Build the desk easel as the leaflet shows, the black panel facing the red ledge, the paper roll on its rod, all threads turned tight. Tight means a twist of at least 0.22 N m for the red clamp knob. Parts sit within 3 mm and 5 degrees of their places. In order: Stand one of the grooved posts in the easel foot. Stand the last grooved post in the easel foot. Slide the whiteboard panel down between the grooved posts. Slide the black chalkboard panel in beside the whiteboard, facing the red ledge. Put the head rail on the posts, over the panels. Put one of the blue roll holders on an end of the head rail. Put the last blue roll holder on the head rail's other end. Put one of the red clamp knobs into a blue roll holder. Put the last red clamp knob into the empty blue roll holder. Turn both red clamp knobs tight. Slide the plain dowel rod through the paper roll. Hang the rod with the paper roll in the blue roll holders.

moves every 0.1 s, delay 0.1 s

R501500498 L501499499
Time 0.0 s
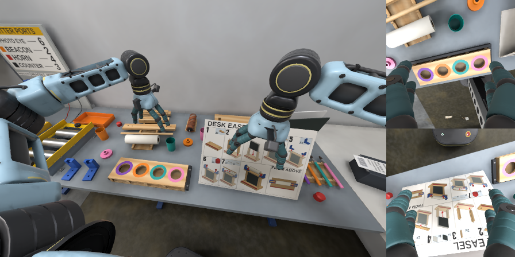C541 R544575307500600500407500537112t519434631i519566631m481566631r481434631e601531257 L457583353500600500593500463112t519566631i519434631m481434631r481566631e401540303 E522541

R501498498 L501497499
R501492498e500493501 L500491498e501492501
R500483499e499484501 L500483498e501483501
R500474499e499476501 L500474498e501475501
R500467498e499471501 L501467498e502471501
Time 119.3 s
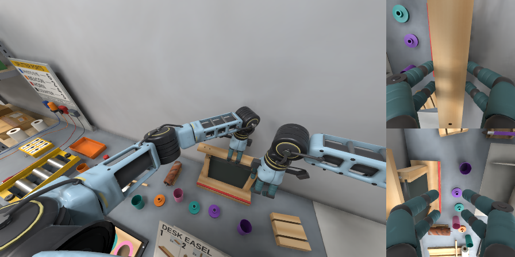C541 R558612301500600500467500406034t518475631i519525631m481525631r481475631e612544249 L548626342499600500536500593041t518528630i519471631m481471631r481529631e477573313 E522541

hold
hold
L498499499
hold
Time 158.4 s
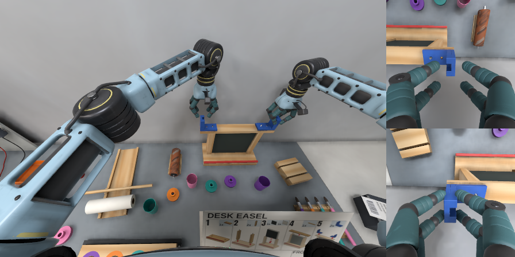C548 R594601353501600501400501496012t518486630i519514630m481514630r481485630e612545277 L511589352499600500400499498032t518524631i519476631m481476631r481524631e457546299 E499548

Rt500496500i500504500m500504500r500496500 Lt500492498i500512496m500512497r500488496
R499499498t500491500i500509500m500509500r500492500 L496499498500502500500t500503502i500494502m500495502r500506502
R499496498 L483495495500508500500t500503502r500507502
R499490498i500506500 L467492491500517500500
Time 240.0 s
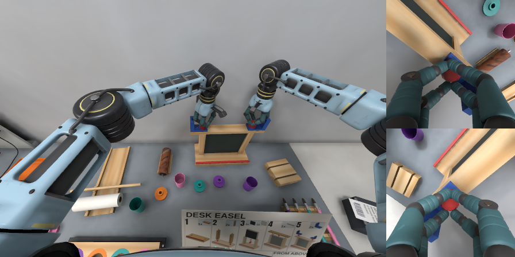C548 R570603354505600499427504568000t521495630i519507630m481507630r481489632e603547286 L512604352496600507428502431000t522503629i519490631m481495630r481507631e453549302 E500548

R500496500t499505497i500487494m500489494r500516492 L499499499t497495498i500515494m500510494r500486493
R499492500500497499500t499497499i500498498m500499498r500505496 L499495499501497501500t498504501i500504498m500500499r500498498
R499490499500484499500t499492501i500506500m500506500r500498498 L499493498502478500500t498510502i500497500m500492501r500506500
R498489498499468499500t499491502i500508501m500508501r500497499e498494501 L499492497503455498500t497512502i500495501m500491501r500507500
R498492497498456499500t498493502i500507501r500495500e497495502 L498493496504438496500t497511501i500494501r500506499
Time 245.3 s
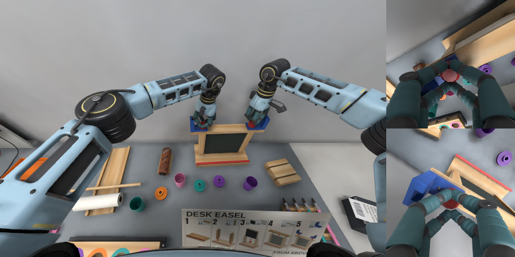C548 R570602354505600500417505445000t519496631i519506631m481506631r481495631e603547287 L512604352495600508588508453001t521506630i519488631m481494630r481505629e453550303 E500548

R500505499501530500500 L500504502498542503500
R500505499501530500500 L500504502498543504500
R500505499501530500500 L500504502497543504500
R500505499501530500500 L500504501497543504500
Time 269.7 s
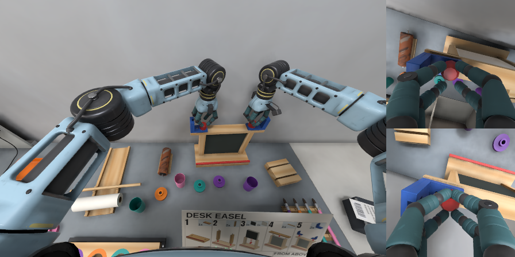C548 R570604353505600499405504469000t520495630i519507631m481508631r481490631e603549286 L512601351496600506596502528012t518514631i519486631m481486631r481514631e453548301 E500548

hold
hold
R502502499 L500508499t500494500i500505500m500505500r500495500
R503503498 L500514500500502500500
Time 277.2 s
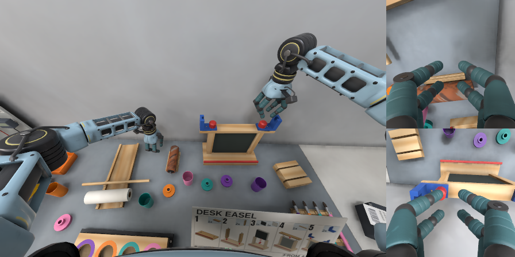C548 R572586346504600499400504496022t518481631i519519631m481519631r481482631e604543280 L449647347499600499522501597021t519519631i519481631m481481631r481519631e402568290 E500548

B477555547
B476556549
B477555548
B479550544
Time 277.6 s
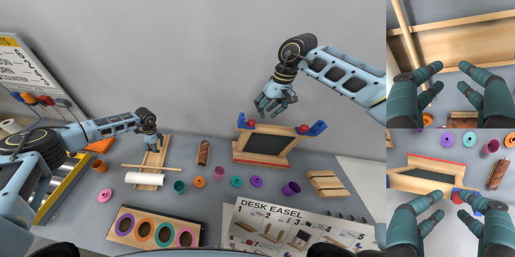C548 R574585346505600499400505496022t518481631i519519631m481519631r481482631e613543280 L451647347500600499522501597021t519519631i519481631m481481631r481519631e410568293 E500548

B482543537
B486533529
B492521519
B497508508
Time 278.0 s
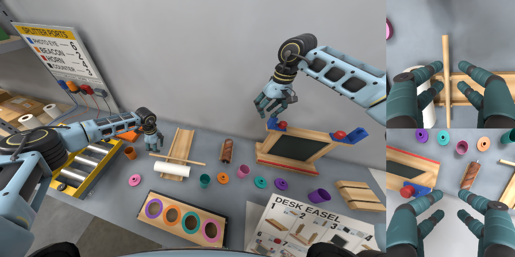C548 R575584347506600499400506496022t518481631i519519631m481519631r481482631e611543281 L452647348501600499522501597021t519519631i519481631m481481631r481519631e409568293 E500548

hold
hold
hold
hold
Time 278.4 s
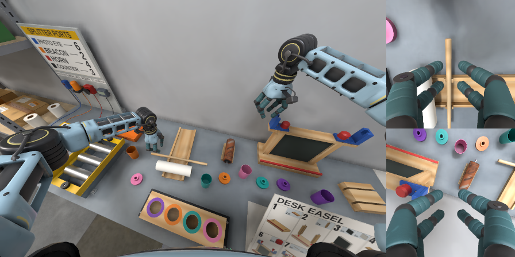C548 R574585347505600499400505496022t518481631i519519631m481519631r481482631e606543281 L451647347500600499522501597021t519519631i519481631m481481631r481519631e404568291 E500548

hold
hold
hold
hold
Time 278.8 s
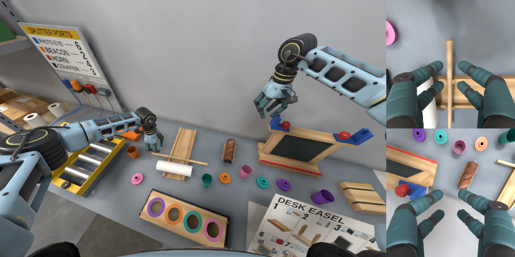C548 R574585347505600499400505496022t518481631i519519631m481519631r481482631e608543281 L451647348500600499522501597021t519519631i519481631m481481631r481519631e406568291 E500548

R501500499
hold
hold
Rt500494500i500506500m500506500r500493500 L498508498t500505500i500495500m500495500r500505500
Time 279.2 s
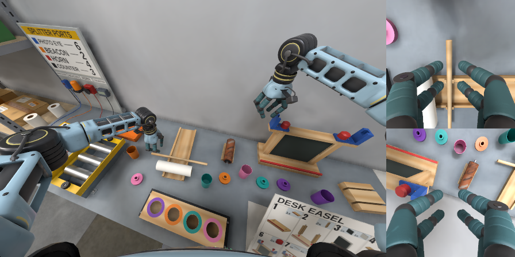C548 R574585347505600499400505496022t518481631i519519631m481519631r481482631e607543281 L451647347500600499522501597021t519519631i519481631m481481631r481519631e405568291 E500548

Rt500482500i500518500m500518500r500481500 L496518497
Rt500475500i500525500m500526500r500474500 L495529497501499500500
Rm500521500 L494534497
L495535497
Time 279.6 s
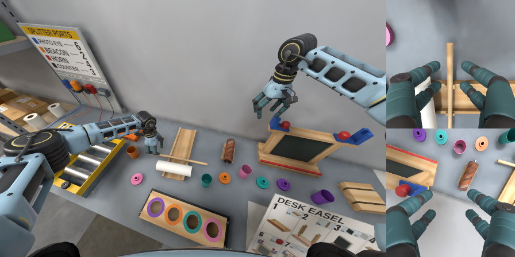C548 R574585347505600499400505496059t518461631i519537631m481537632r481463632e607543281 L450653347500600499522501598031t519524632i519477631m481477631r481523631e406570291 E500548

L497532498
L499525498
L499517498
hold
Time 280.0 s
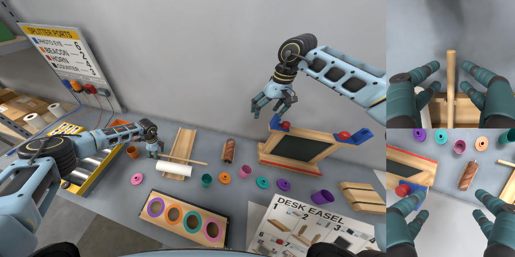C548 R574585347505600499400505496073t518455631i519544631m481545631r481455631e607543281 L449663347500600500521500598031t519524632i519476631m481476631r481524631e408575290 E500548

hold
hold
L500500499
hold
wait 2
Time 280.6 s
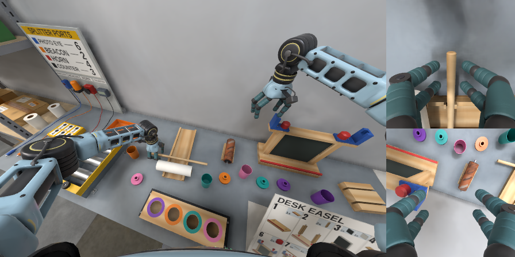C548 R574585347505600499400505496073t518455631i519545631m481545631r481455631e607543281 L449665347500600500522500598031t519524632i519476631m481476631r481524631e409576290 E500548

hold
Lt500487500i500512500m500512500r500487500
Lm500513500
Lt500494500i500509500m500509500r500491500
Lt500495498i500507498m500508498r500492498
Lt500490495i500513494m500513494r500487494
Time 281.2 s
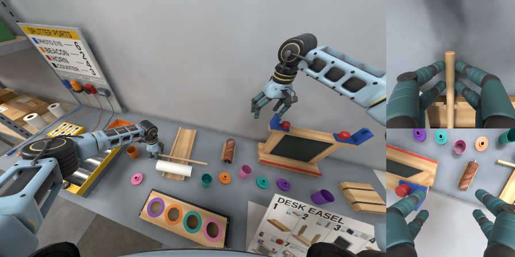C548 R574585347505600499400505496073t518455631i519545631m481545631r481455631e607543281 L449665347500600500522500598012t519513632i519485631m481486632r481514632e409576290 E500548

Lt500485493i500519491m500520490r500480490
R493503497500497500500 L500497499
R482511494500493500500 L500493499t500488495
R467521490500487500500 L499481499
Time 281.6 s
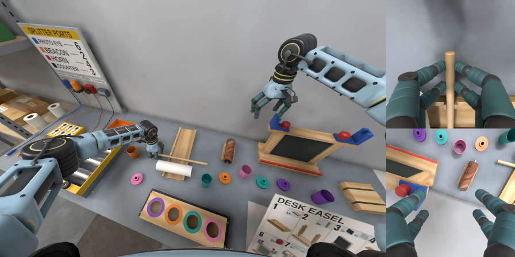C548 R574585347505600499400505496073t518455631i519545631m481545631r481455631e607543281 L449665347500600500522500598008t519512630i519487631m481487631r481512631e409576290 E500548

R453531486500481501500 L499465499
R444536483500477501500 L495452493
R439540481499475501500 L487446483
R437541480499474502500 L476449469
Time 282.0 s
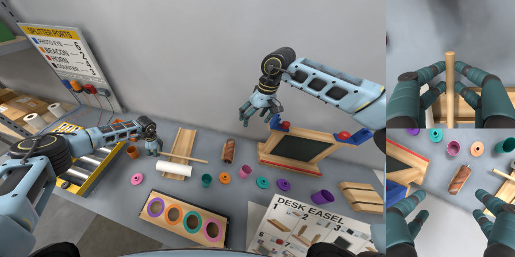C548 R561594344505600500403505478073t518455631i519545631m481545631r481455631e605546283 L448656346500600500522500598008t519511630i519487631m481487631r481512631e405572290 E500548

R436542480499474502500 L465457454
R436542480500474502500 L456465443
R436542480500474502500 L452470436
R436541480500473502500e464515521 L451472434
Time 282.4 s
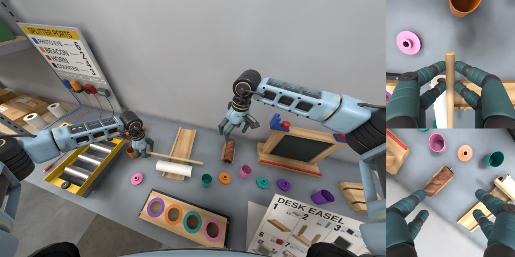C548 R541607338504600500413504451073t518455631i519545631m481545631r481455631e598551290 L439642335500600501522499598008t519511630i519487631m481487631r481512631e390564279 E500548

R437542480500473502500 L451473433
R437542481500474502500 L455475439
R438542481500474501500 L463479449
R438542481500474501500 L474485463
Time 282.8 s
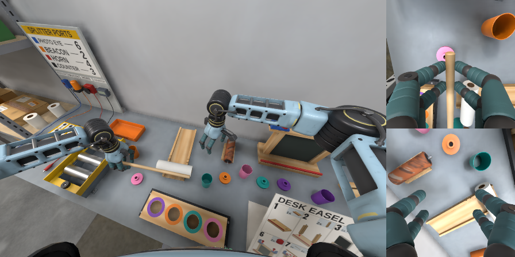C548 R523619333503600500428502431073t518455631i519545631m481545631r481455631e586556297 L426634317500600501522499598008t519511630i519487631m481487631r481512631e377558257 E500548

R438542482500474502500 L486491478
R438542482500474502500
R438542482500474502500
R443538483500476502500 L500499498
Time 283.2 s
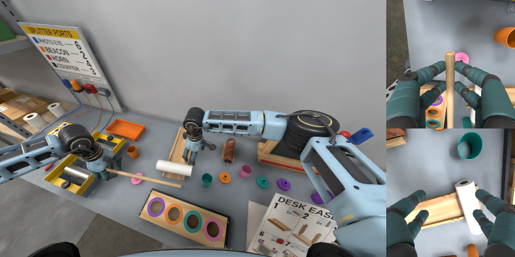C548 R501634327502600500454501411073t518455631i519545631m481545631r481455631e570563301 L417629306500600501521499598008t519511630i519487631m481487631r481512631e374556245 E500548

R452532485501480502500
R466522489501485502500
R482512494
hold
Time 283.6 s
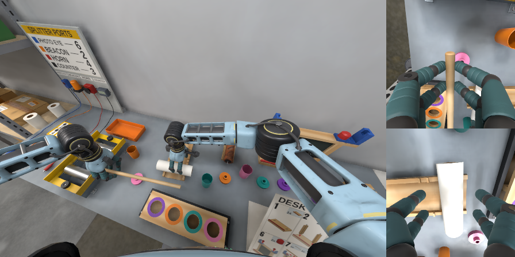C548 R484645322501600500476500403073t518455631i519545631m481545631r481455631e555570300 L417629306500600500522500598008t519511630i519487631m481487631r481512631e374555245 E500548

hold
hold
hold
hold
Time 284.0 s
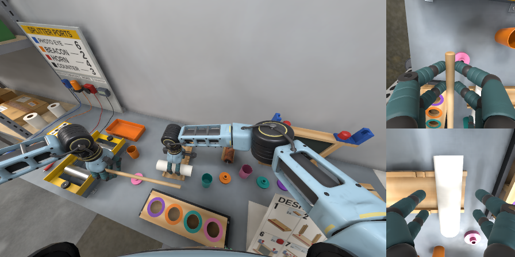C548 R482646322500600500480500402073t518455631i519545631m481545631r481455631e552570300 L417629306500600500522500598008t519511630i519487631m481487631r481512631e374555245 E500548

Lt500489496i500519491
L502499499
R502500500
hold
hold
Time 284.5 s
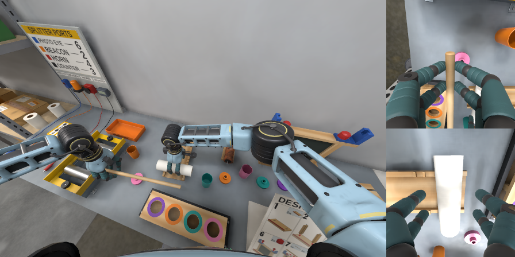C548 R482646322500600500479500402073t518455631i519545631m481545631r481455631e553570300 L417629306500600500521500598008t519512630i519487631m481487631r481512631e374556245 E500548

R502499499
hold
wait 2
R501506500
R501514500
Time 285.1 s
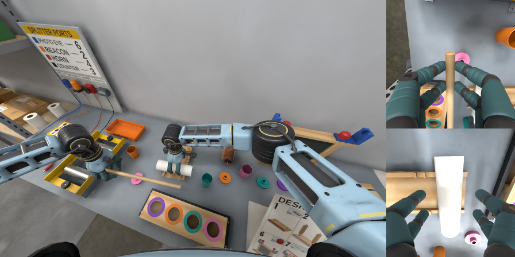C548 R482646322500600500479500402073t518455631i519545631m481545631r481455631e553570300 L417629306500600500522500598008t519512630i519487631m481487631r481512631e374556245 E500548

R501521500
R501525500
R501524500
R501522499
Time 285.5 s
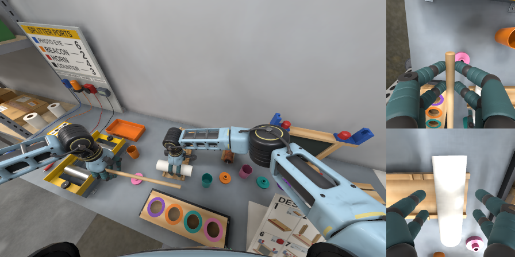C548 R482653323500600500479500402073t518455631i519545631m481545631r481455631e552573299 L417629306500600500522500598008t519512630i519487631m481487631r481512631e374556245 E500548

R501517499
R501512499
hold
hold
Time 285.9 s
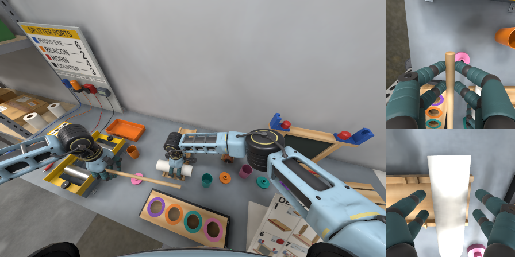C548 R482659323500600500479500402073t518455631i519545631m481545631r481455631e550576297 L417629306500600500522500598008t519512630i519487631m481487631r481512631e374556245 E500548

hold
hold
Rt500506500i500494500m500495500r500505500
Rt500512500i500487500m500489500r500511500
Rt500512500m500489500r500511500
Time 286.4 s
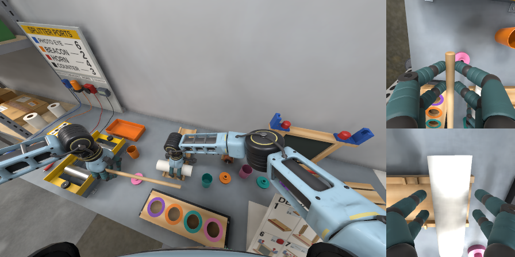C548 R482659323500600500480500402068t518458631i519542631m481543631r481457631e550577297 L417629306500600500522500598008t519512630i519487631m481487631r481512631e374556245 E500548

Rt500505500i500495500m500490500r500510500
Rt500504500i500495500m500495500r500505500
Rt500502500
Rt500508499i500489498m500490498r500510498
Rt500512497i500482496m500482496r500518496
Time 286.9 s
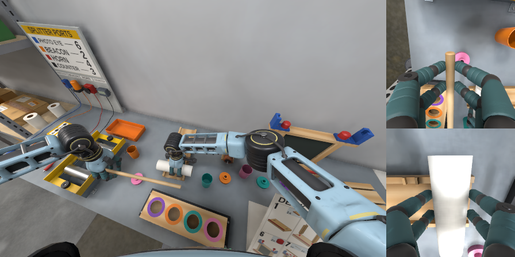C548 R482659323500600500479500402049t518468631i519533631m481533631r481467631e550577297 L417629306500600500522500598008t519512630i519487631m481487631r481512631e374555245 E500548

Rt500514497i500479495m500480495r500520495
R501495499
R501490499
R501476499
R502461499500500500500
R508448498
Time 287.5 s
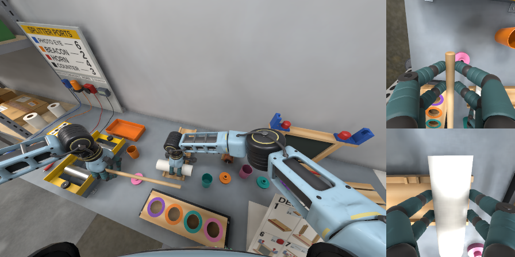C548 R483657323500600500479500402048t518468631i519532631m481532631r481468631e551575298 L417629305500600500522500598008t519512630i519487631m481487631r481512631e374555245 E500548

R517443497500499500500
R535446496500497500500 L502499499
R551451494500496500500
R562456493499495500500
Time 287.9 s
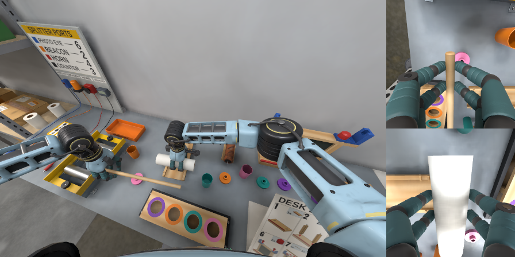C548 R487640322500600501480500402048t518468631i519532631m481532631r481468631e559567301 L417629306500600500521500598008t519512630i519487631m481487631r481512631e374555245 E500548

R568459493499495499500
R569460493499495499500
R569460493500495499500 L502497500
R569460492499495499500e563477474 L510488503500498500500
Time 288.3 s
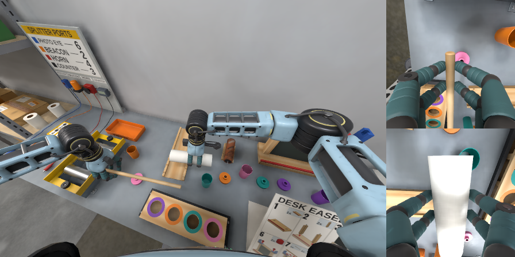C548 R507627320500600501486500401048t518468631i519532631m481532631r481468631e579560299 L417629306500600500522500598008t519512630i519487631m481487631r481512631e373556245 E500548

R570460492499494500500e561477469 L521476508500496500500t500490496m500520490
R570460492499494500500 L535462514500493499500
R571461492499495500500 L545451518500490499500
R570460493500495499500 L551444520500489500500e515491549
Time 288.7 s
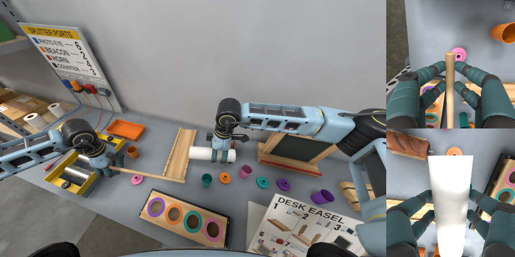C548 R528615318500600500492500400048t518468631i519532631m481532631r481468631e599553290 L423623308500600500518500598008t519512630i519487630m481488631r481512631e374555250 E500548

R568461493500495499500 L552442520500489500500
R559466493500495499500 L546449517500490500500
R547473494 L537460513500492499500
R530482495 L524475508
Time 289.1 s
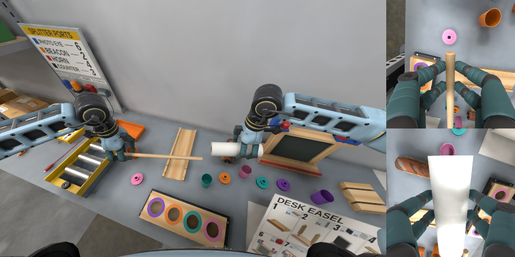C548 R549603316500600501497501400048t518468631i519532631m481532631r481468631e614549275 L438606315500600500506500600008t519512630i519487630m481488631r481512631e379553265 E500548

hold
hold
R501498499 L500498499
hold
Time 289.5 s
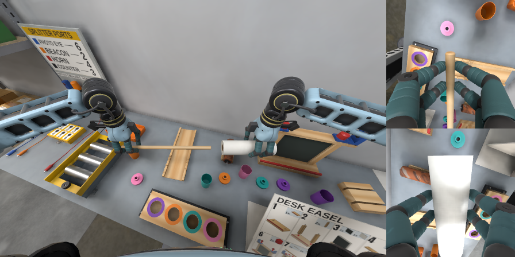C548 R556599315500600500499500400048t518468631i519532631m481532631r481468631e617549269 L444600317501600500502500600008t519512630i519487630m481488631r481512631e382551271 E500548

hold
L500499499
hold
R499499499
hold
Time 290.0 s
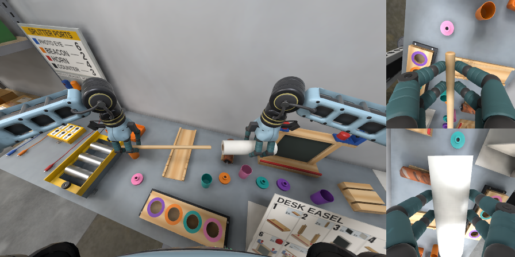C548 R557599316500600500498500400048t518468631i519532631m481532631r481468631e617549269 L444600317501600500502500600008t519512630i519487630m481488631r481512631e383551271 E500548

hold
hold
hold
R496500498500499501500 L505500498
R493500498500499502500 L509501498
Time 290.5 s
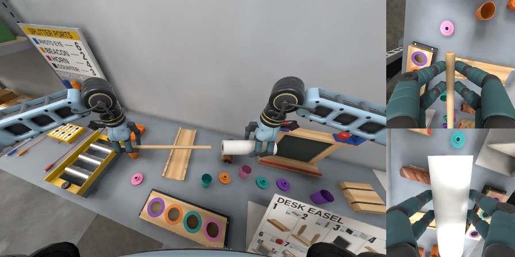C548 R556599316500600500498500400048t518468631i519532631m481532631r481468631e617549270 L444600317501600500502500600008t519512630i519487630m481488631r481512631e383551271 E500548

R488501499 L515501498
R485500499500499502500 L519501499
R483500499 L520500499e510496514
R482499499 L520500499
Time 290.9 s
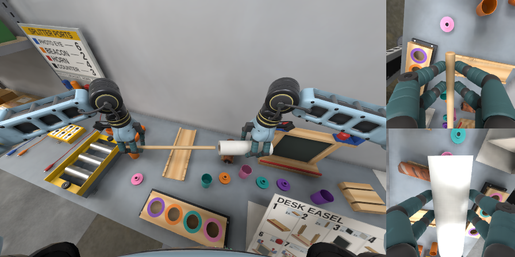C548 R553600316499600500500500400048t518468631i519532631m481532631r481468631e616549271 L449601317501600500502500600008t519512630i519487630m481488631r481512631e384551273 E500548

R480499498 L520500498
R477499498 L523500498
R473499498 L526499499
R470499499e481495521 L530499499
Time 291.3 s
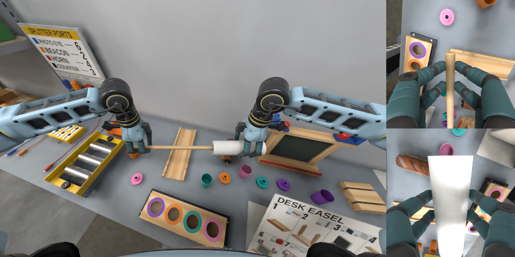C548 R546600315498600500500500400048t518468631i519532631m481532631r481468631e613548276 L456600317501600500502500600008t519512630i519487630m481488631r481512631e388550278 E500548

R468498499 L532499499
R467498499 L534500499
R466498498 L534500498
R466499498 L534500498
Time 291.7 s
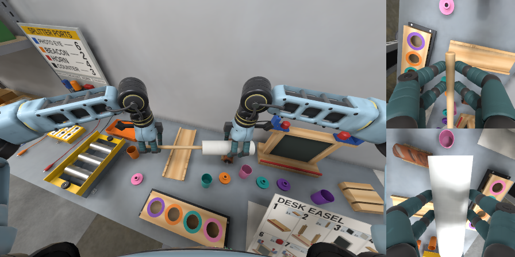C548 R536600316499600500500500400048t518468631i519532631m481532631r481468631e607547282 L466600317501600500502500600008t519512630i519487630m481488631r481512631e395549285 E500548

R466499498 L534499498
R467499498 L533499499
R472498499 L528500499
R477498498 L522501498
